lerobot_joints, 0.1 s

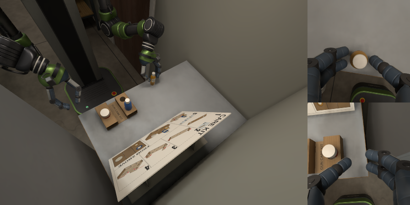R joints -2 5 132 39 -98 99, 545 -137 162, 59 0 -81, 0 -100 0, 22, tips 0 -20 146, 12 19 146, -12 19 146. L joints 16 3 119 45 -100 86, 543 257 61, 45 4 -89, 8 -100 0, 33, tips 0 26 146, 12 -24 147, -12 -26 147. Torso joints 545. Base. Camera 922 -67 687, -35 33 -88, 57 82 9
{"right_j1.pos": -2.2, "right_j2.pos": 5.3, "right_j3.pos": 132.1, "right_j4.pos": 39.0, "right_j5.pos": -97.6, "right_j6.pos": 98.7, "right_grip.pos": 17, "right_thumb_x.pos": 0.0, "right_thumb_y.pos": -20.3, "right_thumb_z.pos": 145.6, "right_index_x.pos": 11.5, "right_index_y.pos": 18.9, "right_index_z.pos": 146.3, "right_middle_x.pos": -11.5, "right_middle_y.pos": 18.6, "right_middle_z.pos": 146.1, "left_j1.pos": 15.5, "left_j2.pos": 2.7, "left_j3.pos": 118.8, "left_j4.pos": 44.9, "left_j5.pos": -99.5, "left_j6.pos": 85.9, "left_grip.pos": 26, "left_thumb_x.pos": 0.0, "left_thumb_y.pos": 25.6, "left_thumb_z.pos": 145.5, "left_index_x.pos": 11.5, "left_index_y.pos": -23.8, "left_index_z.pos": 147.0, "left_middle_x.pos": -11.5, "left_middle_y.pos": -25.6, "left_middle_z.pos": 146.8, "t1.pos": 544.7, "forward.pos": 0.0, "left.pos": 0.0, "turn_left.pos": 0.0}

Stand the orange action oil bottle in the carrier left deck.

{"right_j1.pos": -2.2, "right_j2.pos": 5.3, "right_j3.pos": 132.1, "right_j4.pos": 39.0, "right_j5.pos": -97.6, "right_j6.pos": 98.7, "right_grip.pos": 18, "right_thumb_x.pos": 0.0, "right_thumb_y.pos": -20.2, "right_thumb_z.pos": 145.6, "right_index_x.pos": 11.5, "right_index_y.pos": 19.0, "right_index_z.pos": 146.3, "right_middle_x.pos": -11.5, "right_middle_y.pos": 18.9, "right_middle_z.pos": 146.1, "left_j1.pos": 15.5, "left_j2.pos": 2.7, "left_j3.pos": 118.8, "left_j4.pos": 44.9, "left_j5.pos": -99.5, "left_j6.pos": 85.9, "left_grip.pos": 19, "left_thumb_x.pos": 0.0, "left_thumb_y.pos": 20.6, "left_thumb_z.pos": 145.5, "left_index_x.pos": 11.5, "left_index_y.pos": -17.8, "left_index_z.pos": 147.0, "left_middle_x.pos": -11.5, "left_middle_y.pos": -20.6, "left_middle_z.pos": 146.8, "t1.pos": 544.7, "forward.pos": 0.1, "left.pos": 0.0, "turn_left.pos": 0.0}
